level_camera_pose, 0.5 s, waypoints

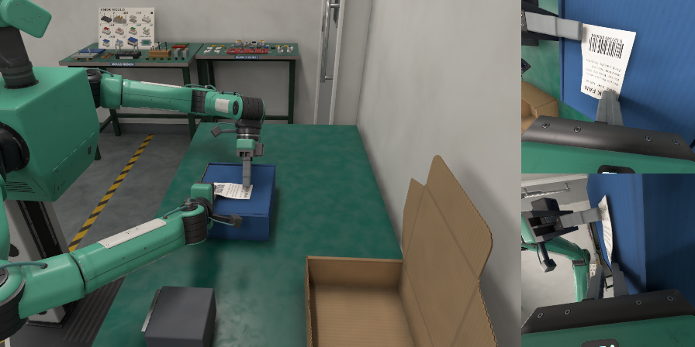R -139 583 842, 10 26 96, -3 97 -26, 14. L -47 590 897, -4 86 -50, 9 50 86, 0. Base. Camera 687, -1 53 85, 100 1 0
R465646460510526596497597474014 L488647474496586450509550586000 B500500500

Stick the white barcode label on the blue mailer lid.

R465641449510526596496597475017 L487646474495587450508550586000
